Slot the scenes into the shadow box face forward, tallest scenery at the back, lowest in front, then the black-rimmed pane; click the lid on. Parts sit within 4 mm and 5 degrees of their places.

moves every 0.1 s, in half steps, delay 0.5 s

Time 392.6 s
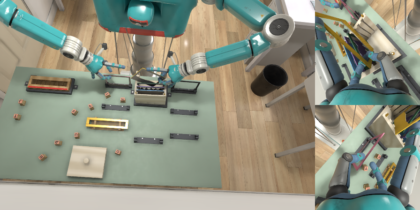C567 R462703373557582497495500400021t500483623i596500609m500517623r404500609e377613390 L522705367430571501506504600000t500505623i597500607m500499620r425500622e619627375

R582460485496498490500e564476463
R577478488
R565496491 Li493500506
R543510494501500497500
R526516496 Li493500506
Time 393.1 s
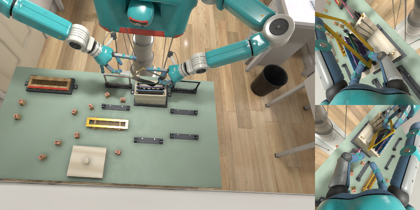C567 R477685371563577495496498400022t500482623i596500609m500518623r404500609e383606387 L522705367430571501506504600000t500505623i597500607m500499620r425500622e619627375

R513512499 Li494500506
R507508500 Li494500506
R504504500 L499504498i494500506
R502502499 Li493500507
hold
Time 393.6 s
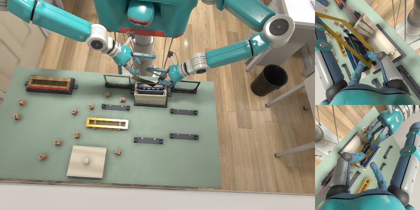C567 R496682368567574495496497400022t500482623i596500609m500518623r404500609e400605376 L522705367430571501506504600000t500505623i599500605m500499620r425500622e618627375

Li492500508
hold
Li492500508
Li492500508
hold
